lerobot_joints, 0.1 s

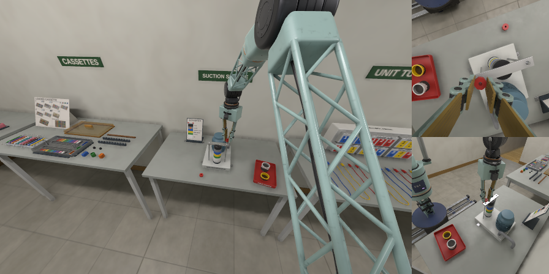R joints -14 41 89 -1 50 -139, 859 199 268, 0 -1 -100, 45 89 -1, 27. Torso joints 148. Camera 67 225 834, 80 13 -58, 16 -99 0
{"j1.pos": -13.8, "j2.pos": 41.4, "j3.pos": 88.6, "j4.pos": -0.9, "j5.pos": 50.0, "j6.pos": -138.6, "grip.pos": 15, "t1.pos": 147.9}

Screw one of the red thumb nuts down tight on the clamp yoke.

{"j1.pos": -13.7, "j2.pos": 41.5, "j3.pos": 88.5, "j4.pos": 0.0, "j5.pos": 50.0, "j6.pos": -139.5, "grip.pos": 9, "t1.pos": 147.9}
